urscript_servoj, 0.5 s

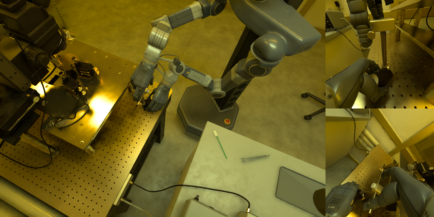R joints -7 81 -52 66 45 -84 10, 574 118 955, 14 -10 -99, 70 72 2, 93, tips 30 -7 124, 18 102 125, 6 100 125, -10 40 66, -22 39 59. L joints -44 25 19 99 -47 -86 84, 549 104 802, 50 -18 -85, -45 -89 -8, 48, tips 20 -18 125, 19 -85 125, 4 -77 125, -12 -76 121, -27 -76 110. Torso joints 444. Camera 659 576 1665, -17 -43 -89, -94 34 2
servoj([-0.1186, 1.4142, -0.9163, 1.1602, 0.7920, -1.4671, 0.1811]) # right
rq_move(8) # right
set_thumb([0.030, -0.007, 0.124]) # right
set_index([0.018, 0.102, 0.125]) # right
set_middle([0.006, 0.100, 0.125]) # right
set_ring([-0.010, 0.040, 0.066]) # right
set_little([-0.022, 0.039, 0.059]) # right
servoj([-0.7627, 0.4293, 0.3294, 1.7320, -0.8246, -1.4953, 1.4697]) # left
rq_move(126) # left
set_thumb([0.020, -0.018, 0.125]) # left
set_index([0.019, -0.085, 0.125]) # left
set_middle([0.004, -0.077, 0.125]) # left
set_ring([-0.012, -0.076, 0.121]) # left
set_little([-0.027, -0.076, 0.110]) # left
set_torso([0.444])

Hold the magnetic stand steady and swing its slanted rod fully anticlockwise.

servoj([-0.0671, 1.3866, -0.8296, 1.1046, 1.0545, -1.4154, -0.3494]) # right
rq_move(45) # right
set_thumb([-0.007, -0.006, 0.120]) # right
set_index([0.031, 0.095, 0.126]) # right
set_little([-0.021, 0.039, 0.060]) # right
servoj([-0.7553, 0.4246, 0.3358, 1.7396, -0.7936, -1.4786, 1.4520]) # left
rq_move(166) # left
set_thumb([0.013, -0.059, 0.110]) # left
set_index([0.021, -0.060, 0.121]) # left
set_middle([0.005, -0.063, 0.122]) # left
set_ring([-0.012, -0.075, 0.122]) # left
